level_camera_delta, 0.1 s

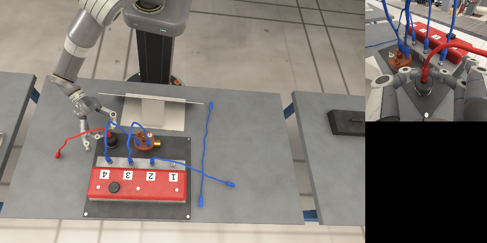R -219 912 354, 62 42 -66, -72 -2 -69, 12, tips 0 -21 159, 30 95 177, 0 14 161, -30 94 177. Base. Camera 1055, 10 90 42, 99 -11 0

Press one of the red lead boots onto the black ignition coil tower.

R501500500500500500504t500497499i500500500m500503499r500500500 B500500500
